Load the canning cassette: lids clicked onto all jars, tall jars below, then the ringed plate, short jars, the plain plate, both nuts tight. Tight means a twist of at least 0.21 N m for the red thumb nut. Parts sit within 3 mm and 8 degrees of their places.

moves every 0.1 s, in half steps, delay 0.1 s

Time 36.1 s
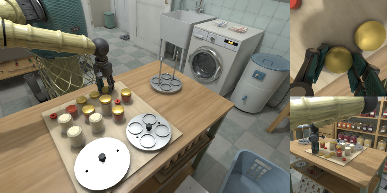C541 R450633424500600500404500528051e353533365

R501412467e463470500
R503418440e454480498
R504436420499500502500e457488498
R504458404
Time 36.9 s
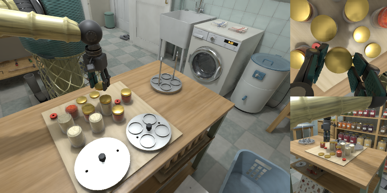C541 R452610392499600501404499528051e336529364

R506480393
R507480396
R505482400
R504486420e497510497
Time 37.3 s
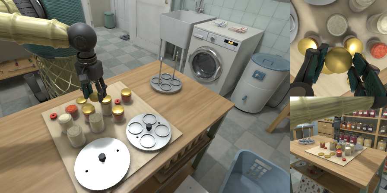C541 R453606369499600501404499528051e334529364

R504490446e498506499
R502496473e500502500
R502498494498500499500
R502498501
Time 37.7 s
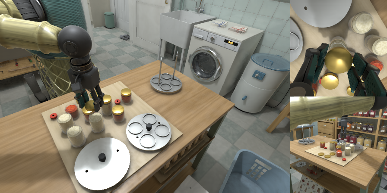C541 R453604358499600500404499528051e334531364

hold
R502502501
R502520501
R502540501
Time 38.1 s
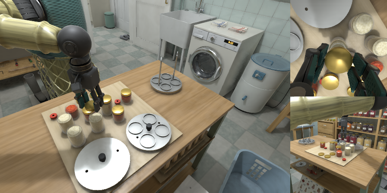C541 R453605358500600500404500528051e334531364

R503552500
R503550500
R502538501
R500526503
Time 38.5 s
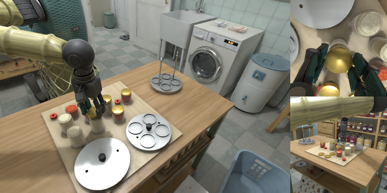C541 R453615358500600500404500528051e336534363

R500518503
R502516501
hold
hold
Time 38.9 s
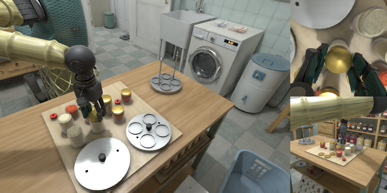C541 R453618358500600500404500528051e336535363

R500506500
R500498500
hold
hold
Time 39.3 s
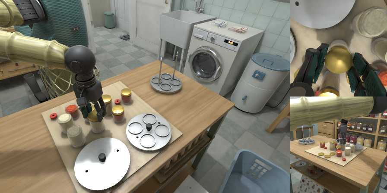C541 R453618358500600500404500528051e336535363

hold
R502498501500500500510
hold
hold
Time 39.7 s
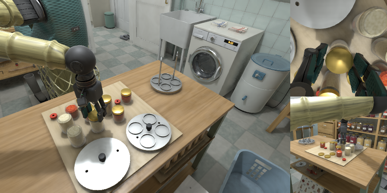C541 R454618358500600500404500528061e336535363

hold
R499486504
R498468506
R494450523
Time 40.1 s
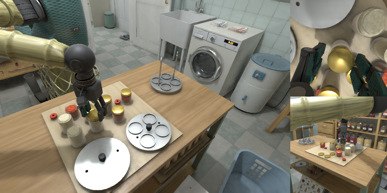C541 R453615358500600500404500528061e335533363

R484444550
R478458573
R474486587
R471510593e480504499
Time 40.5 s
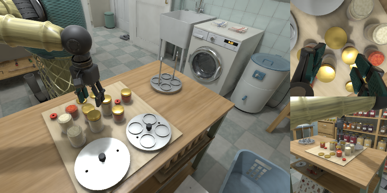C541 R449606372500600500404500528061e330530364

R470520595e486508498
R470524595e493504499
R470524598e496504499
R471528596
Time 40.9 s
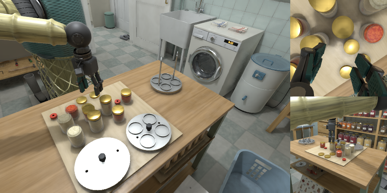C541 R443611393500600499404500528061e328531364

R471538591
R475552576
R480568561
R488570542
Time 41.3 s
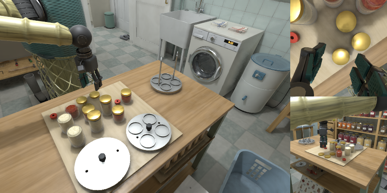C541 R437622410500600500404500528061e331533363

R495558522
R498536509
R499516502
hold
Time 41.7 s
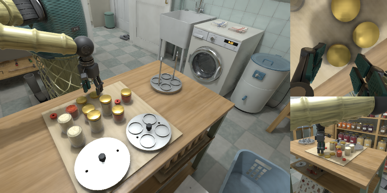C541 R436631413500600500404500528061e334536363

hold
hold
R502512501e504514498
R502524501
R500526500
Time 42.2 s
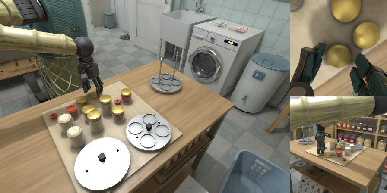C541 R437633413500600500404500528061e334538363

R499522502
R500512503
hold
hold
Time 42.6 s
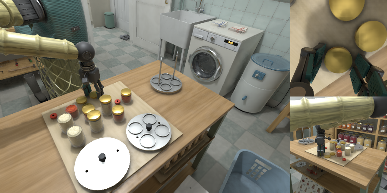C541 R436637412500600500404500528061e335539362

hold
R500498500500500500482
hold
hold
R500500503
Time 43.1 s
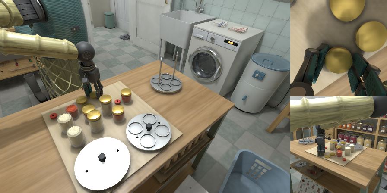C541 R436637412500600500404500528051e335539362

R500488503
R500466500
R496442492500498500500
R491420482500492500500
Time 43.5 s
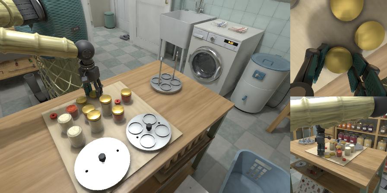C541 R436632412500600500404500528051e332536363

R484416463499486502500
R474428441499480502500
R468448423500474500500e426512504
R463468414500470500500
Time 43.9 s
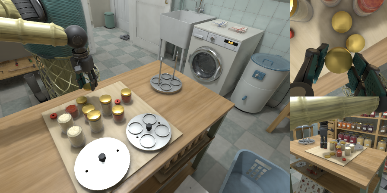C541 R432615402500600500401500516051e318534364

R461482407499470502500
R462486408499470502500
R468488421499472502500
R474492441497478500500
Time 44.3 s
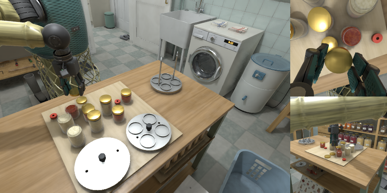C541 R424611383500600501400500493051e304538365

R486494464497488500500
R494496485499496502500
hold
hold
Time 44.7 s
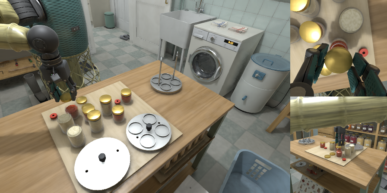C541 R421610376500600500401500485051e302539366

R502520501
R500542500
R500552500
R500552500
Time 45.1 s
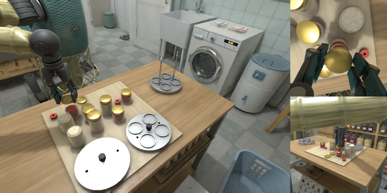C541 R421616376500600500401500485051e303540365

R499540502
R502526501
R499520502
R500516500
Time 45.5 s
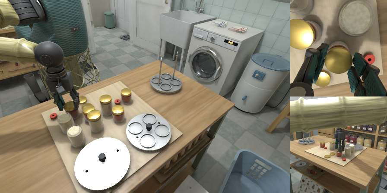C541 R421624376500600500401500485051e304541365

hold
R500512500500500500500
R500506500
R500500500
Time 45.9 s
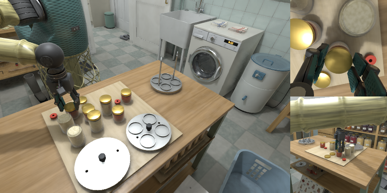C541 R421624376500600500401500485051e303542365

R500498500
hold
hold
hold
R499498502500500500510
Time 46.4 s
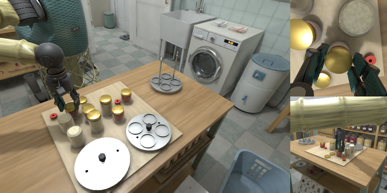C541 R421624376500600500401500485051e303541365

hold
hold
hold
R502490504
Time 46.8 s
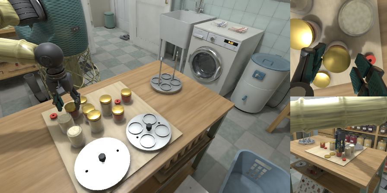C541 R420624376500600500401500485061e303542365

R502472507e494500500
R502460525
R502462554
R507480576
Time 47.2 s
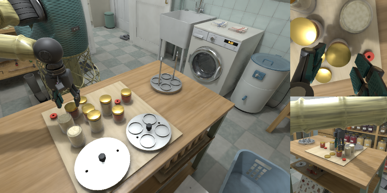C541 R421618379500600500401500485061e303540365

R509508586
R507536579
R504558566
R501562545
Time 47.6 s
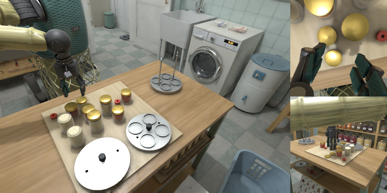C541 R422621397500600499401500485061e310539364

R502550523
R501532508
hold
hold
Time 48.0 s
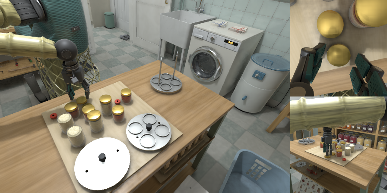C541 R422631401500600500401500485061e313540363

hold
hold
R502512501e506508500
R502524501e507514498
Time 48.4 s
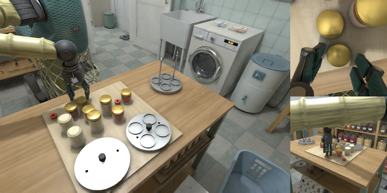C541 R422631401500600500401500485061e313541363

R502526501
R500522500
hold
hold
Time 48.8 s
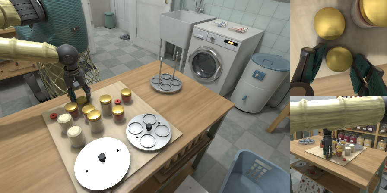C541 R422637401500600500401500485061e314543363

R502500501
hold
hold
hold
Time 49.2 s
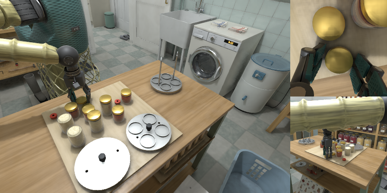C541 R423637401500600500401500485061e314543363

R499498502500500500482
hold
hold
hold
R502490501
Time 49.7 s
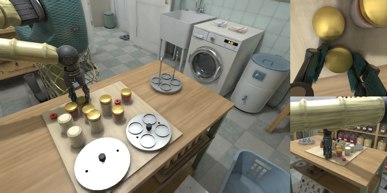C541 R422637401500600500401500485051e314543363

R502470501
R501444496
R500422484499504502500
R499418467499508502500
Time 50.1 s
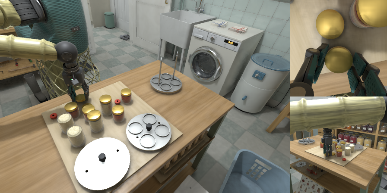C541 R423628400501600500401501485051e311539364

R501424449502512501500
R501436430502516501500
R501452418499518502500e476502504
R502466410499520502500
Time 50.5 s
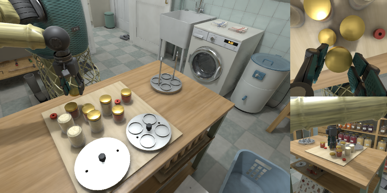C541 R423613388500600501400500495051e305538365

R502474408500522500500
R502476408498520499500
R501476409497520500500
R500480422497518500500
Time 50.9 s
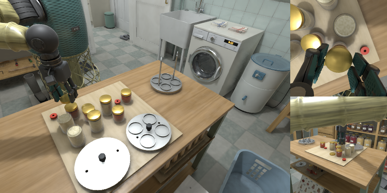C541 R423607367500600501401500510051e303538366

R501486443497514500500
R501490467497508500500
R502494488
R501498498
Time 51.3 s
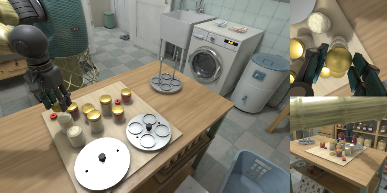C541 R423604356500600500402500519051e303537366

R502500501500500500500
hold
R499510502
R500528500
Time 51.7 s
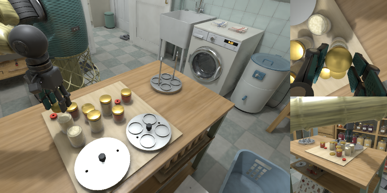C541 R423604356500600500402500519051e303537366

R500544500
R500552500
R502546501
R502532501
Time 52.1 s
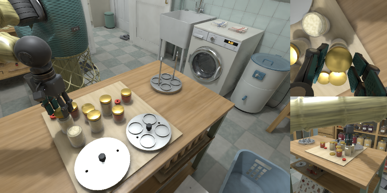C541 R423614356500600500402500519051e304539365

R502522501
R500518500
R500518500
hold
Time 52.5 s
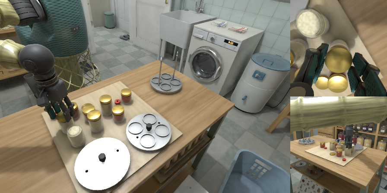C541 R423617356500600500402500519051e305540365

R500510500
R500500500
R500498500
R500496500
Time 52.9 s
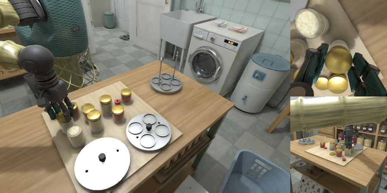C541 R423618356500600500402500519051e304540365

hold
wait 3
R502496501500500500510
hold
hold
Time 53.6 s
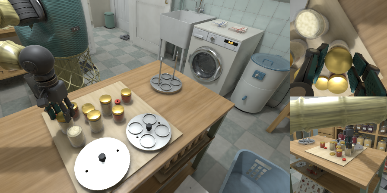C541 R423618356500600500402500519056e305540365

hold
R500488503
R499468504
R503442513e496494502
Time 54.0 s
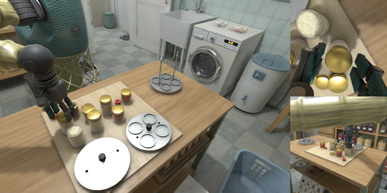C541 R423616356500600500402500519061e304539365

R508422528500502500500
R515418544500504500500
R521424562502504501500
R525438576502506501500
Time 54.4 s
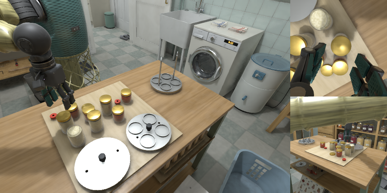C541 R425600363501600500402501521061e305534366

R527454586499506502500
R528476591500506500500
R531502594502506501500
R527536577502506501500
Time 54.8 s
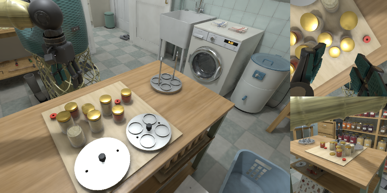C541 R431591381500600499403500526061e313528366

R517572551
R508594525e521530491
R501602508e513540490
R500602500
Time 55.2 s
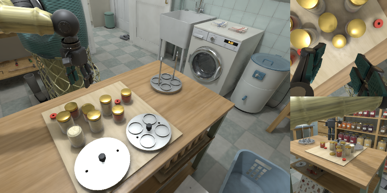C541 R434607391499600500404499528061e319532364

R500600500
R500586503
R499566502
R500538500
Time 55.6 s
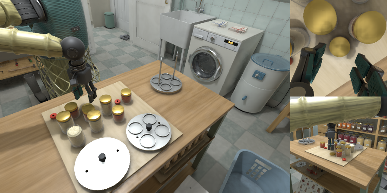C541 R434628391499600500404499528061e323538363

R500514500
hold
hold
R502512501
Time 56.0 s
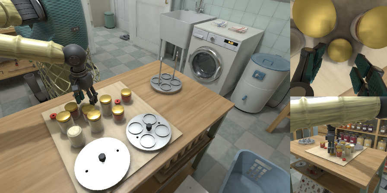C541 R434631391500600500404500527061e323538363

R502526501
R502528501
R500520500
R500510500
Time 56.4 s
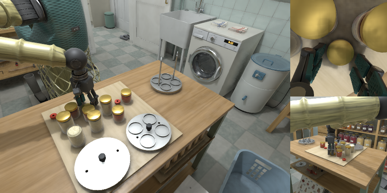C541 R434636391500600500404500527061e324540362

hold
hold
R500500503500502500482
hold
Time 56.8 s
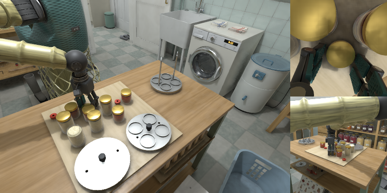C541 R434637391500600500404500528061e324540362

hold
hold
R500496500
R500478500
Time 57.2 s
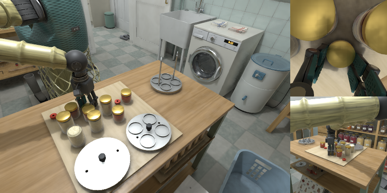C541 R434637391500600500404500528051e324540362

R500454500e486492501
R500426503
R500408500
R502402494
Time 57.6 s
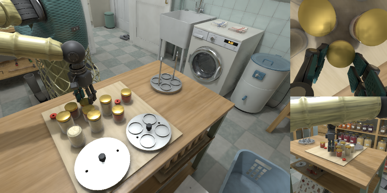C541 R434622391500600500404500528051e321536363

R501404483
R503416459500504500500
R507432435500508500500
R510462417500510500500e496498502
